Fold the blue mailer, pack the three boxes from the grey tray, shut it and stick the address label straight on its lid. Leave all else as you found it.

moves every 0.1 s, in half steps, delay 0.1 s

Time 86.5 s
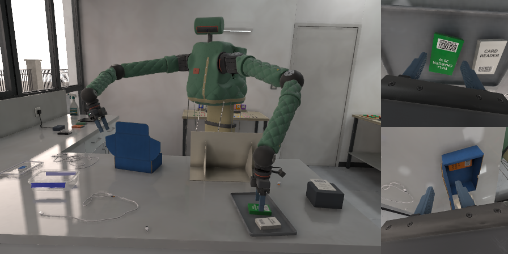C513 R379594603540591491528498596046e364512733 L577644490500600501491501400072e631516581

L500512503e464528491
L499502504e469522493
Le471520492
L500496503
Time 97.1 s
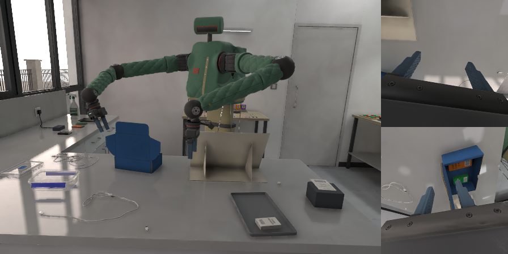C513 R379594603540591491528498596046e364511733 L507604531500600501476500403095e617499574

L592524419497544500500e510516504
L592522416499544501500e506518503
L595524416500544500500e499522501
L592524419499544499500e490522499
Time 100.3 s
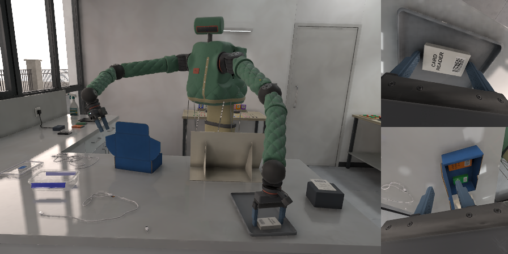C513 R379594603539591490528498596046e364512733 L579649467500600500401500484098e604532577

L500492506500500500496
hold
hold
L499490507499500499496
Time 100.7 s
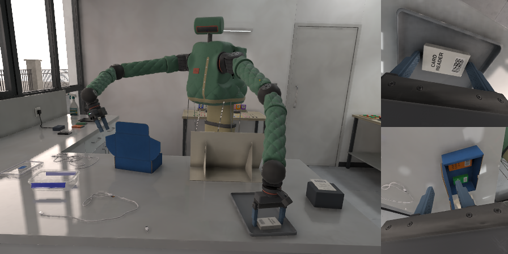C513 R379594603540591491528498596046e364512733 L579649466500600501401500484096e604532577

L499490507499500499496
L500492506500500500496
L500494506500500500496
L499494507500500500496
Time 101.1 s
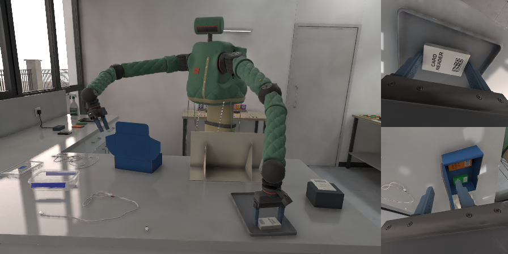C513 R379594603540591491528498596046e364512733 L579649466500600501401500484088e604532577

L499492507499500499496
L499490507499500499496
hold
L500492506499500501496
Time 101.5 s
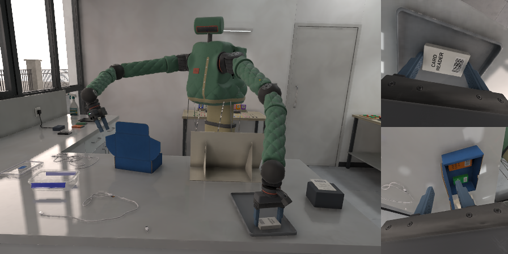C513 R379594603540591491528498596046e364512733 L579649467500600500401500484083e604532577

hold
L502492507500500500505
hold
hold
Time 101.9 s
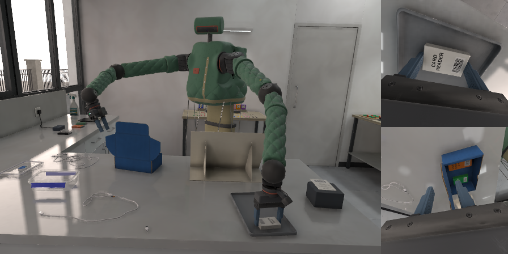C513 R379594603540591491528498596046e364512733 L579649467500600500401500484082e604532577

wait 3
L499490507
hold
hold
L499492507
hold
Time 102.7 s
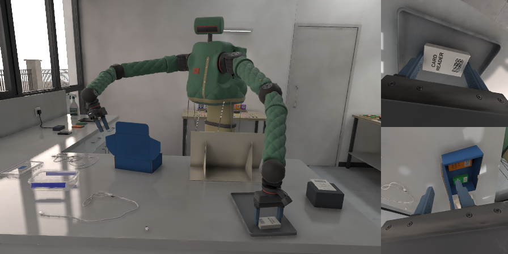C513 R379594603540591491528498596046e364512733 L579649467500600500401500484081e605532577

L500488506
L502470504
L496448507
L481426520500496500500e512456492
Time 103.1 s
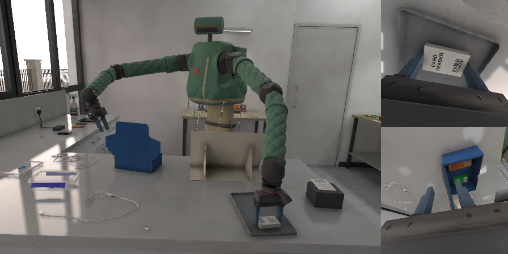C513 R379594603540591491528498596046e364512733 L578647467500600500401500484081e606530576

L459416541500490500500
L438414560500486500500
L422424575500484500500
L412436582500482500500
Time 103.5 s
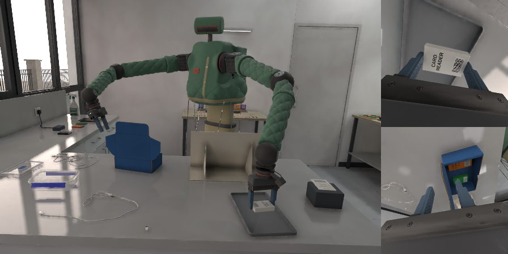C513 R379594603540591491528498596046e364512733 L571632474500600500402500478081e620515576

L408448584501482501500e497472494
L405456587503484500500e487480493
L403458590503482500500e477482489
L405462590500482500500
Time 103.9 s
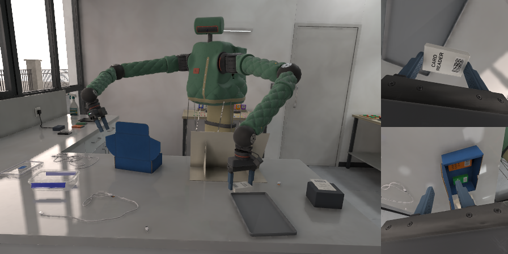C513 R379594603540591491528498596046e364512733 L552621490500600499406500466081e627506577

L404462591500482500500
L408464589501484499500e463496487
L403462590501484501500e457494484
L405462587501484501500e448494482
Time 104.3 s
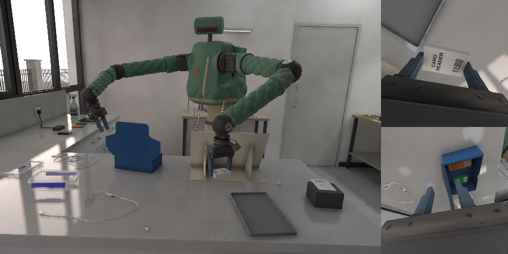C513 R379594603540591491528498596046e364512733 L532614509500600499411500454081e626502577

L408464587500482500500e446496482
L407462588500482500500e443496482
L408466589500484500500e436500481
L405460590501484501500e429496480
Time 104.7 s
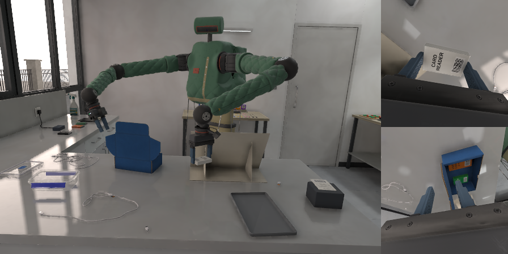C513 R379594603540591491528498596046e364512733 L513607526500600499418500443081e620499574

L407462591503482500500
L417464592500482500500
L426464603500482500500
L440466611500484500500e444496489
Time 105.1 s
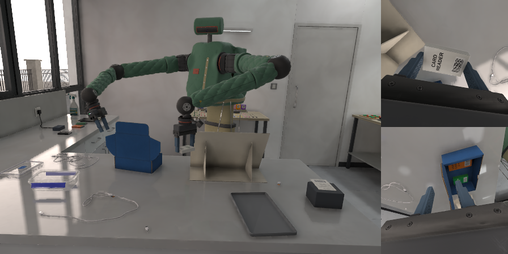C513 R379594603540591491528498596046e364512733 L493600545500600500426500433081e610498571

L450466618500484500500e449494490
L453468623500484500500e446496491
L459478623503482500500e445506492
L465490626503482500500e442508492
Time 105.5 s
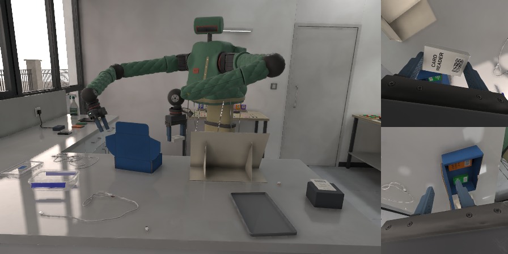C513 R379594603540591491528498596046e364512733 L482594569500600499434499425081e602496570

L472506627500484500500
L475522624500484500500
L466524613500482500500
L445542588500482500500e401536498
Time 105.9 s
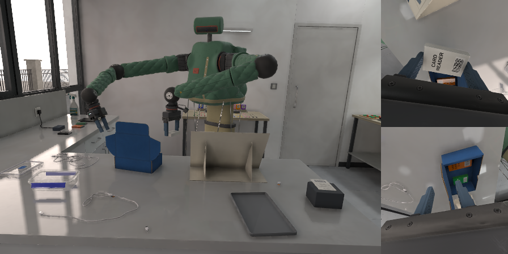C513 R379594603540591491528498596046e364512733 L475595594500600499444499417081e592498569

L422558566500484500500e380546503
L404568547500484500500e372552509
L398570536500482500500e376558516
L393566523501482501500e378556523
